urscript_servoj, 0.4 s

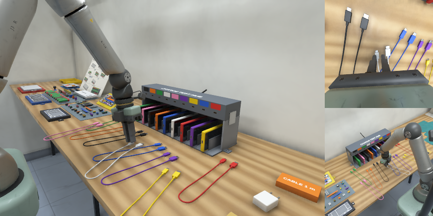R joints -13 23 -8 124 -14 33 6, 457 6 25, 4 -18 -98, 21 -96 19, 13. Torso joints 486. Base. Camera 89 -596 344, 63 73 -28, 76 -65 1
servoj([-0.2306, 0.3939, -0.1346, 2.1655, -0.2492, 0.5778, 0.0995])
rq_move(225)
set_torso([0.486])
set_base([0.000, 0.000, 0.0000])

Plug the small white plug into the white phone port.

servoj([-0.2374, 0.4139, -0.1360, 2.1709, -0.2516, 0.5546, 0.1117])
